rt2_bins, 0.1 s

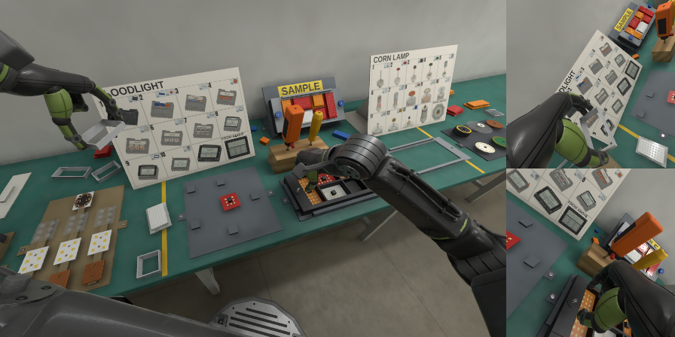R 463 -50 75, 3 0 -100, 87 49 2, 26, tips 15 18 124, 15 75 126, 7 43 70, -10 41 62, -22 39 56. L 341 383 273, -1 0 -100, -100 0 1, 74, tips 16 -3 125, 24 -93 126, 6 -92 125, -10 -43 56, -22 -42 51. Base. Head 12 48. Camera 98 17 506, 65 14 -74, 21 -98 0

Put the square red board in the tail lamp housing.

0 123 144 129 127 129 130 183 128 128 128 128 128 128 128 128 128 128 128 128 128 128 130 128 128 128 128 128 128 98 128 128 128 128 128 128 128 128 128 128 128 128 128 128 128 128 128 128 128 128
